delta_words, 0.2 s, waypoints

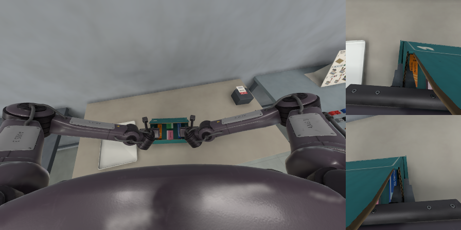R 90 671 318, -3 77 64, 100 1 4, 2. L -132 673 308, -3 77 64, 100 -1 6, 2. Base. Camera 790, 0 85 52, 100 0 0

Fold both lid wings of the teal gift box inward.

R right 1 down 2 ccw 2 tipright 1 close 2 L left 1 cw 1 tipleft 1 close 2 B500500500
